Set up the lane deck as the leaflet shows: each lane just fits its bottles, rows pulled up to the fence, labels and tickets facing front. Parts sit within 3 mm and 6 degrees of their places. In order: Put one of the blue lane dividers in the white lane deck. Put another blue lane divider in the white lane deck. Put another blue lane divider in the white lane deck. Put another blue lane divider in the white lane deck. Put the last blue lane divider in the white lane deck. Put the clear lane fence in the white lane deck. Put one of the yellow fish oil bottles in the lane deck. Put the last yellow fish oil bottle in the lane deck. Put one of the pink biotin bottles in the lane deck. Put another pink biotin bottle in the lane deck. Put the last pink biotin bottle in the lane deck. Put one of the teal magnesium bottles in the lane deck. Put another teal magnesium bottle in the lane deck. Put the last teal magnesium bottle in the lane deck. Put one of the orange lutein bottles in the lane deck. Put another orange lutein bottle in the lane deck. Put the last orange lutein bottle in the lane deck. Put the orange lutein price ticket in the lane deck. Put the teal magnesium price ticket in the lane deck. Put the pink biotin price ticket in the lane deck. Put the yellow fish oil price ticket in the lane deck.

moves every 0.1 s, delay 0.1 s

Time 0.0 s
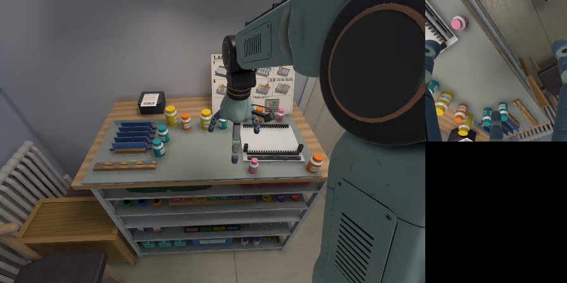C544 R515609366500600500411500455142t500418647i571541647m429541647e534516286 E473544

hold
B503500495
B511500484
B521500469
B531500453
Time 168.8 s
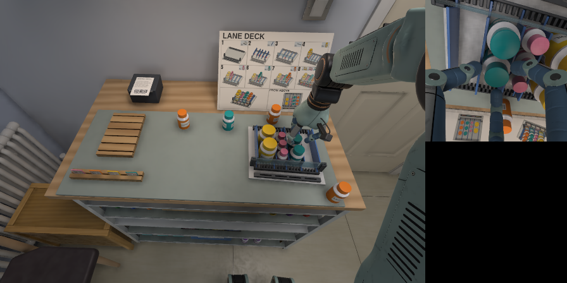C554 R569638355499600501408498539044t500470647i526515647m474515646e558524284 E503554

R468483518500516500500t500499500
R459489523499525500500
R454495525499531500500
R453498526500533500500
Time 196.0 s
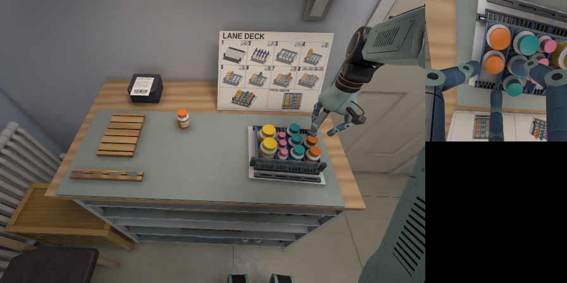C554 R582628354493599488408499540045t500469647i526515646m474515646e564527286 E503554

B500504500
B500511500
B500519500
B500525500
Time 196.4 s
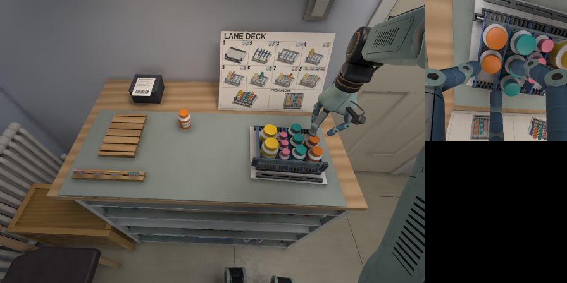C554 R582628354493599488408498540045t500469647i526515646m474515646e564527286 E503554

B500529500
B500531500
B499532500
B499531500
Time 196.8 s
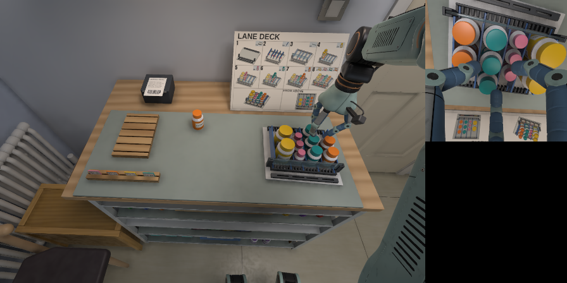C554 R582628354493599488408499540045t500469647i526515646m474515646e566527286 E503554

B500528500
B500523500
R501500501 B500516500
B500509500
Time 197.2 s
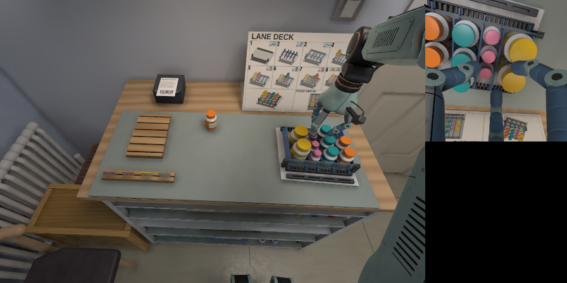C554 R583628354494599488408499540045t500469647i526515646m474515646e566526286 E503554

hold
hold
hold
hold
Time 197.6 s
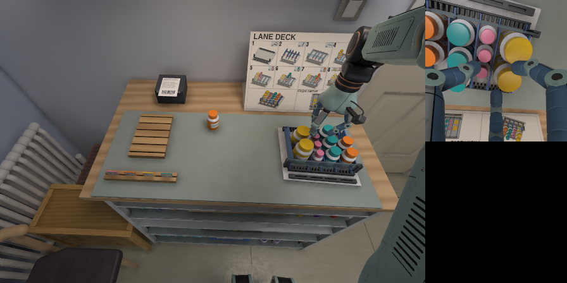C554 R582628354493599488408499540045t500469647i526515646m474515646e564527286 E503554

hold
R495495502
R489489504500499500500t500497500i503502500m497502500
R478488508500498500500
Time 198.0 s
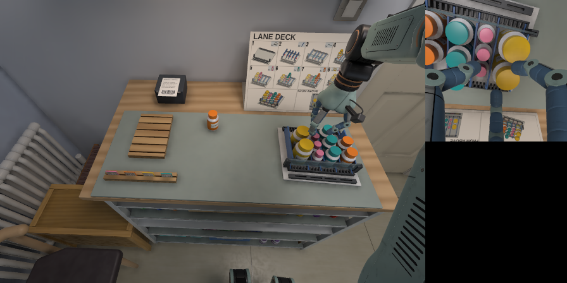C554 R581627355493599488408499540045t500469647i526515646m474515646e564527286 E503554

R468489512501497501500
R458491516501493501500
R452494518501491501500m499500500
R450498519502490502500
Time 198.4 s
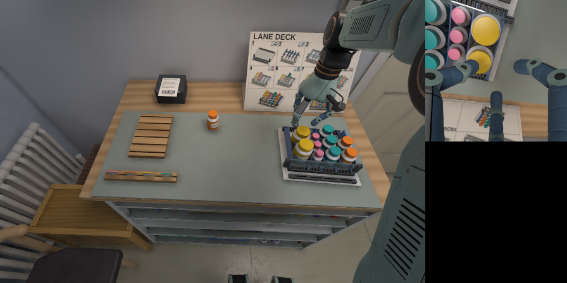C554 R566622360494599489405498532052t500466647i529517646m471517646e559526287 E503554

R450500519502489502500
R451502519501488502500
R450503520501488503500
R449505520502489503500
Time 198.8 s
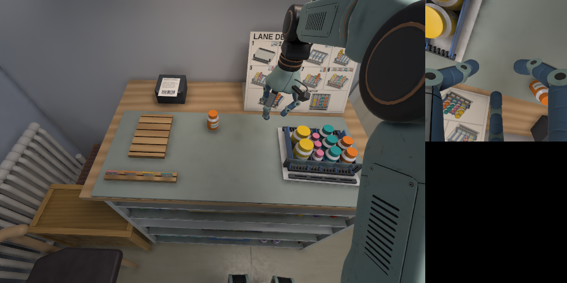C554 R544622369493599489401495516052t500466647i529517646m471517646e551530292 E503554

R449506519502489502500
R451508518501489502500
R452510519501489503500
R452512519502489503500
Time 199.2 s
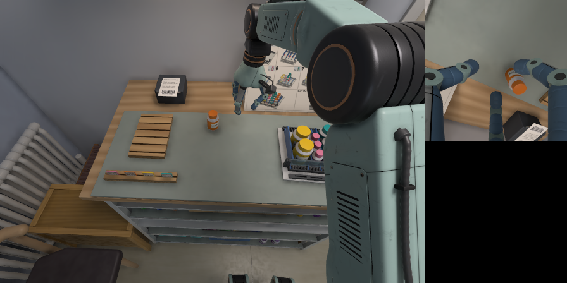C554 R522625377492599489400492499052t500466647i529517646m471517646e542538300 E503554

R453515518502490502500
R461518515501493502500
R469519512
R482517508501499501500
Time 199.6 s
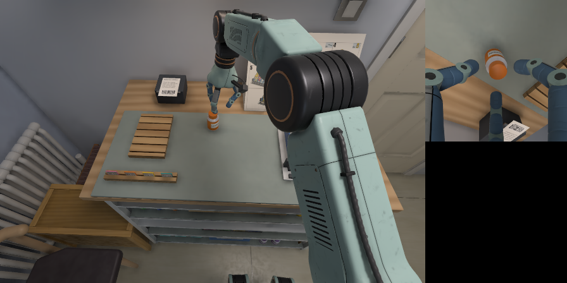C554 R503632385491599490402490486052t500466647i529517646m471517646e533551308 E503554

R491514504
R497508501
hold
hold
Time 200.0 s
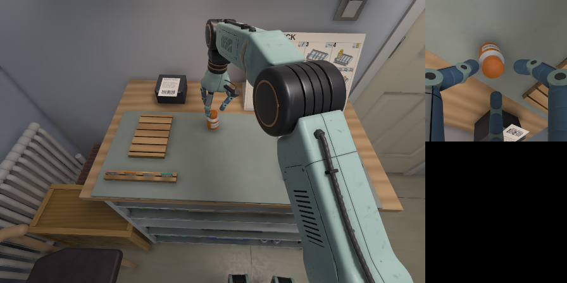C554 R499637386491599490402489485052t500466647i529517646m471517646e529557311 E503554

hold
hold
R501508501500499500500
R501515501
R501517500
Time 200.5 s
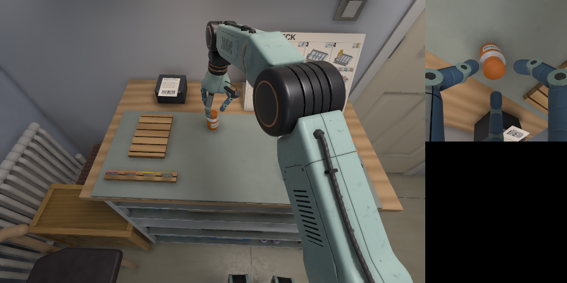C554 R499640387491599490402489485052t500466647i529517646m471517646e530557311 E503554

R500515500
R500509500
R500503500
hold
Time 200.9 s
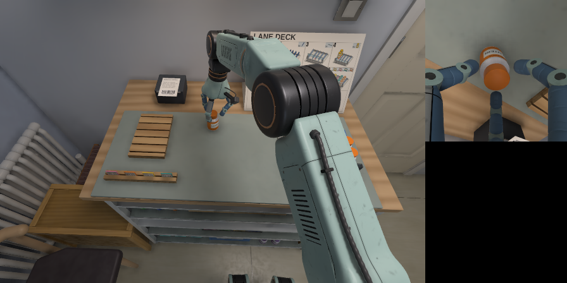C554 R500645386491599490402489485052t500466647i529517646m471517646e529559312 E503554

Rt500505500i496498500m504498500
hold
Rt500505500m504498500
Rt500505500i497498500m504498500
Rt500505500i497498500m504498500
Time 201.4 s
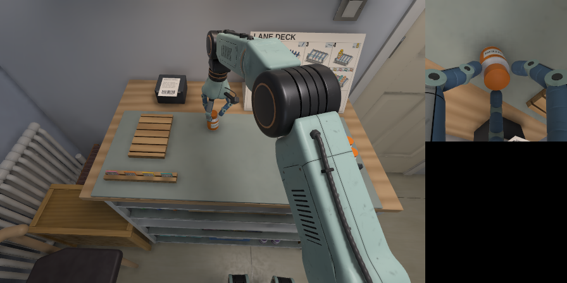C554 R500645386491599490402489485044t500471647i526515646m474515646e529559312 E503554

Rt500505500i497498500m504498500
Rt500505500i497498500m504498500
Rt500505500i497498500m504497500
Rt500505500i497498500m504497500
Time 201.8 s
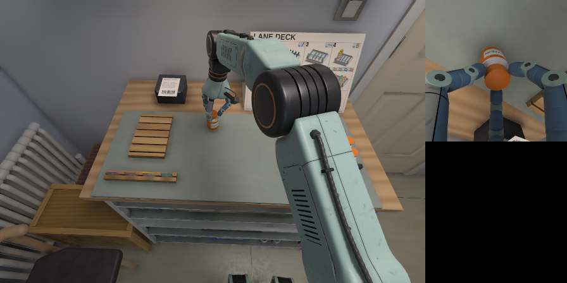C554 R500644386491599490402489485034t500477647i523513646m478513646e529559312 E503554

Rt500499500i499499500m500499500
Rt500504498i495497498m505497498
Rt500509495i489494495m511494494
Rt500513494i485492493m515492492
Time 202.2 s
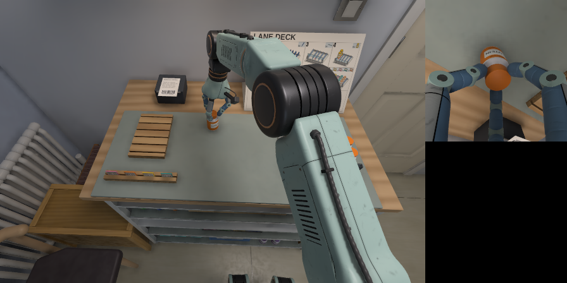C554 R500644386491599490402489485030t500479647i521512646m480512647e529559312 E503554

hold
hold
R500492500
R501484500
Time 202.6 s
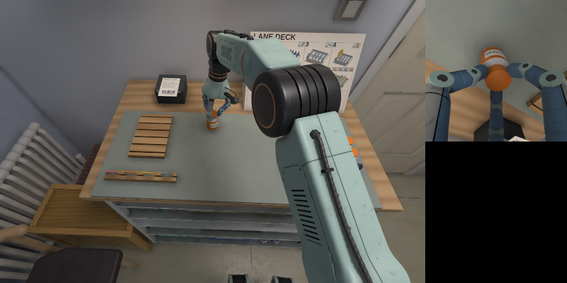C554 R500645386491599490402489485028t500480646i521512646m481511646e529559312 E503554

R506475498
R513468497500501500500
R524463495500504500500
R534463494500506500500
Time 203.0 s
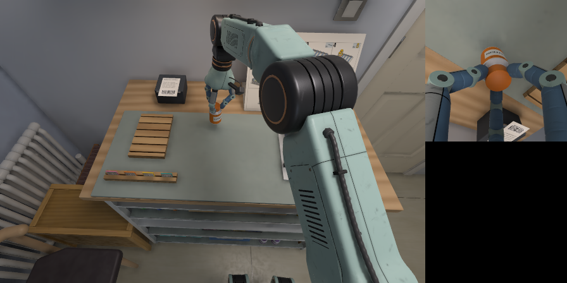C554 R504632386490599491402489486028t500480646i521512646m481511646e531554309 E503554

R541467492499507500500
R545472491499508499500
R549476491500509499500
R549480491500509499500
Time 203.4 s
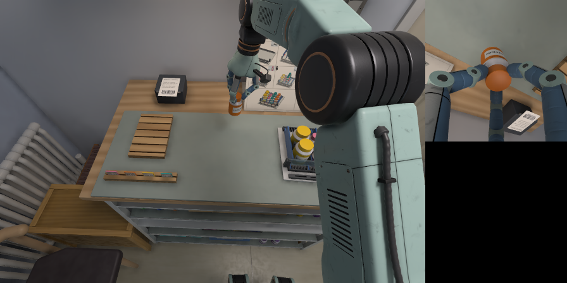C554 R522618382490599492401490497028t500480646i521512646m481511646e540542303 E503554

R550483491500509499500
R551485491500509499500
R552488490500509500500
R552490490500509499500
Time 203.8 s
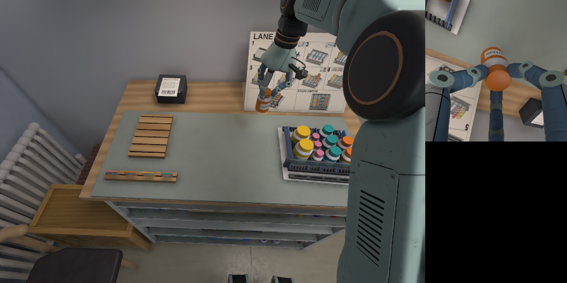C554 R544611378489599494401490511028t500480646i521512646m481511646e550534296 E503554

R554492490500510499500
R552494491499510499500
R553496490499509499500
R553498491500509499500
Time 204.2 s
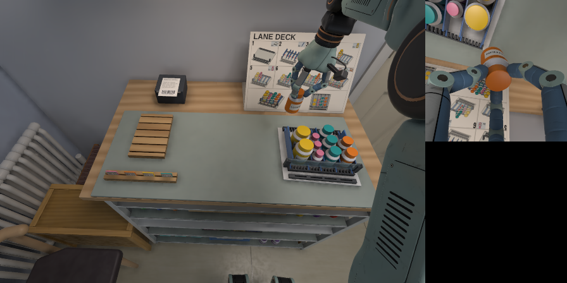C554 R567608374489599495404490526028t500480646i521512646m481511646e559530292 E503554

R554501490500510499500
R552504490500509499500
R552508491500508499500
R550513492500507499500
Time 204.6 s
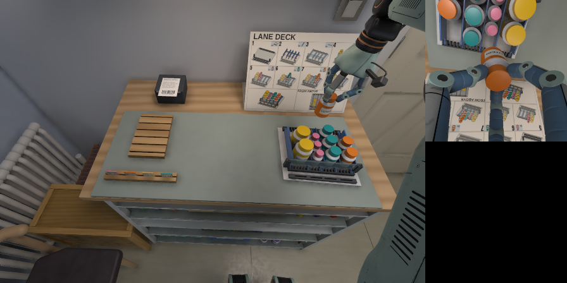C554 R591609369489599497408491538028t500480646i521512646m481511646e567530290 E503554

R548520492500506499500
R542526493500504499500
R529531495500503499500
R514531497
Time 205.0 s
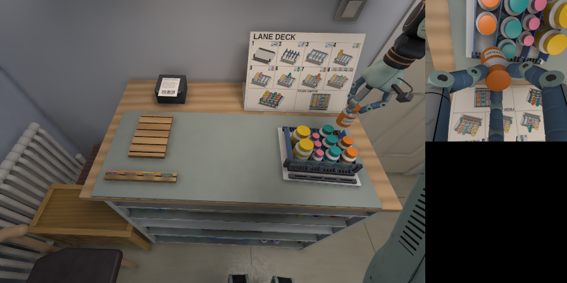C554 R610619366489599498411491546028t500480646i521512646m481511646e577534292 E503554

R504524499
R501516500
R500507500
hold
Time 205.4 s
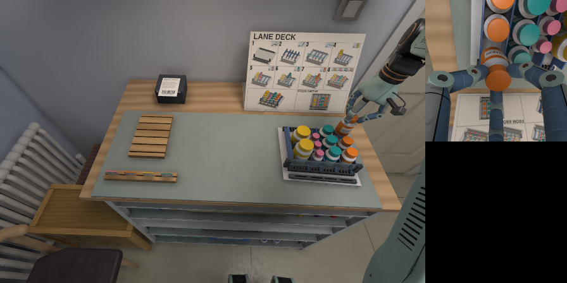C554 R612628365490599498412492546028t500480646i521512646m481511646e579538294 E503554

hold
R500503499500499502500
R500507498500499504500
R501511498
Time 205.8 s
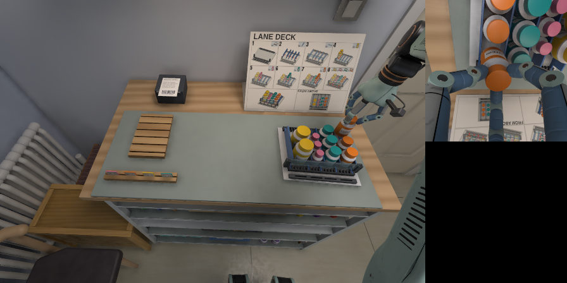C554 R612629365488599498412490546028t500480646i521512646m481511646e580538294 E503554

R500514498
R499518499t500511496i486491494m513491494
R499521499
R500520498
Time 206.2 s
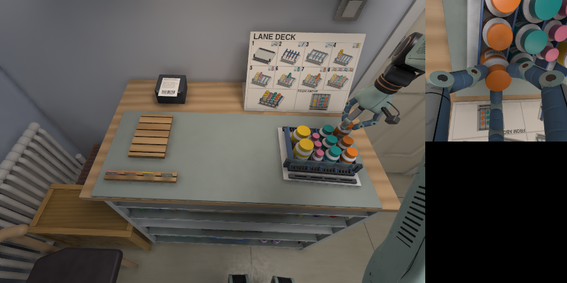C554 R612636364486599498412489546028t500480646i520512646m481511646e581540295 E503554

R500515498
R500509499
R500505499
hold
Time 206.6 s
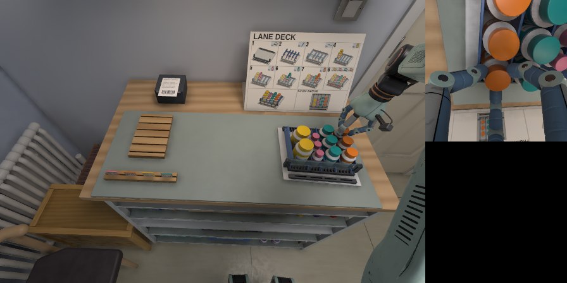C554 R612642364486599498412489546028t500480646i520512646m480511646e582542297 E503554

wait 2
Rt500506498i493496497m507496497
Rt500499500i499500500m501500500
Rt500498500i502501500m498501500
Rt500496500i503502500m496502500
Rt500491500i506503500m493503500
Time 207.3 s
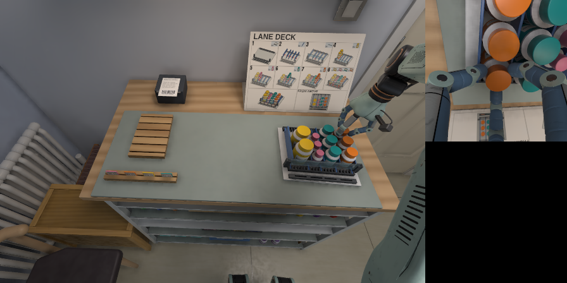C554 R612642364486599498412489546032t500478646i522513646m479512646e582542297 E503554

Rt500491500i507503500m493504500
Rt500494500i503501500m497502500
hold
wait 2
R500494500
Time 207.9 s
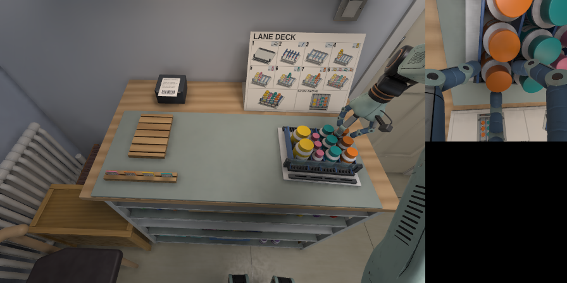C554 R612642364486599498412489546046t500469647i527515646m473515646e582542297 E503554

R499487500t500505500i496498500m504498500
R492483499i492495500m508495500
R483483497t500505500i496498500m504498500
R471486494500501500500t500505500i496498500m504498500
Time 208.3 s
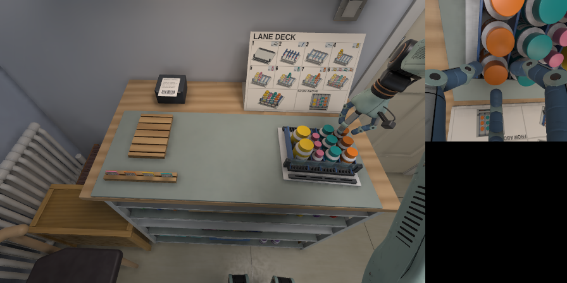C554 R611638364486599498412489546039t500473647i524514646m476514646e580539295 E503554

R459489492500502500500t500501500i499500500m501500500
R452492491500504500500t500504498i494497498m506497498
R448495490500507500500t500502500i498499500m502499500
R448496490500509500500t500504499i496497498m504497498
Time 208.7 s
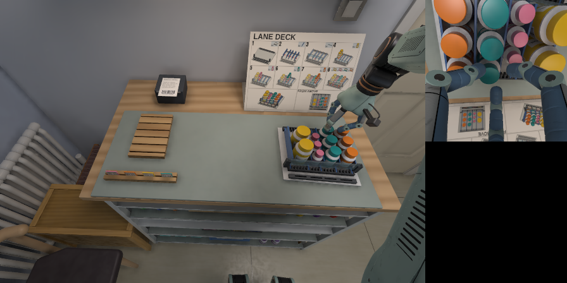C554 R595632361487599499413489549031t500476646i520512646m480512646e571531290 E503554

R448497490500510499500t500507497i492495496m508495496
R448498490500510499500t500501500i499499500m501499500
R447499490499511499500t500502499i496498499m504498499
R447500490499512499500t500497502i503502502m497502502
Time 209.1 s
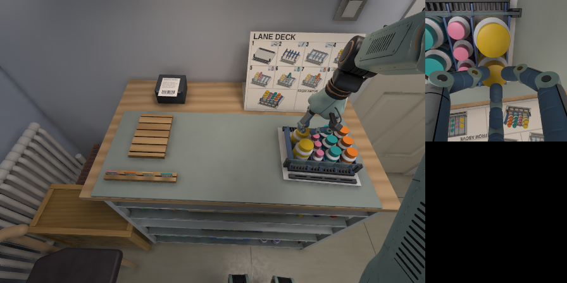C554 R572631356489599501421490561017t500482644i514508643m486508643e561524283 E503554

R448500491500512499500t500497502i504502502m496502502
R448501491500512499500
R447501490499512500500
R448502490499511500500
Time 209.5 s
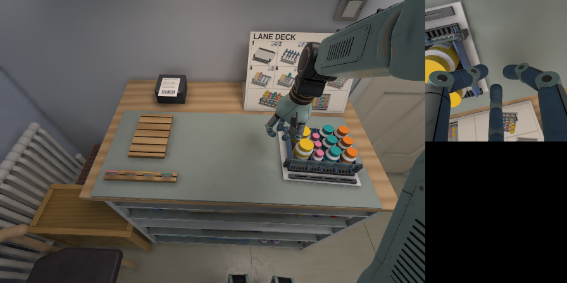C554 R548631353492600503433492574024t500479646i517510646m483510646e552520278 E503554

R447501490500512499500
R447502490500512499500
R447502491499512499500
R448503491499512500500
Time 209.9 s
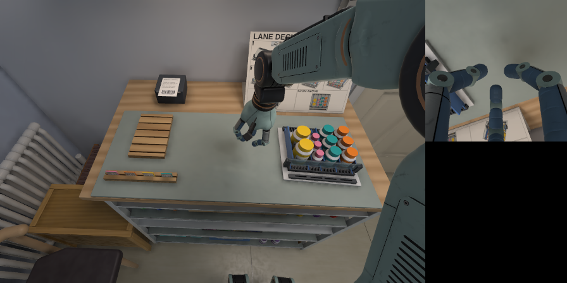C554 R525632348494600504447494585026t500479647i518510646m482510646e545519276 E503554

R448503491499512500500
R448503490499511499500
R448504490499511499500
R447504491499512500500
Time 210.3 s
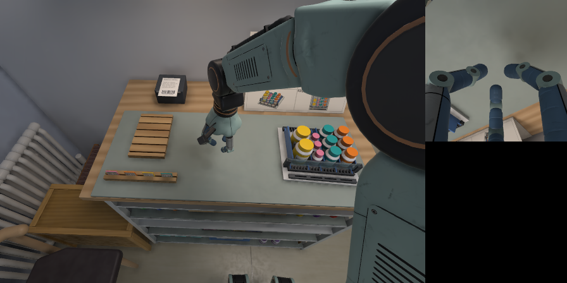C554 R502633344497600503463496593026t500479647i518510646m482510646e536521277 E503554

R448505491499512500500
R448506491499512500500
R448506491499512500500
R448507491499512500500
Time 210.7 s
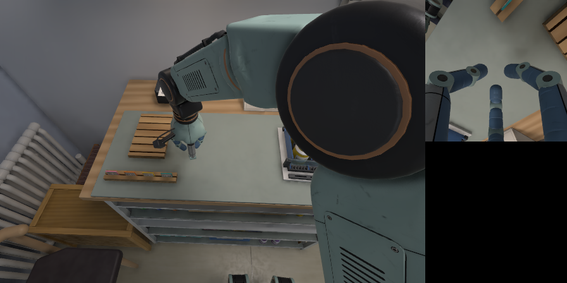C554 R479636340498600502480498598026t500479647i518510646m482510646e525525280 E503554

R447508491499511500500
R448509491499509500500
R449510491500508500500
R450512491500507500500
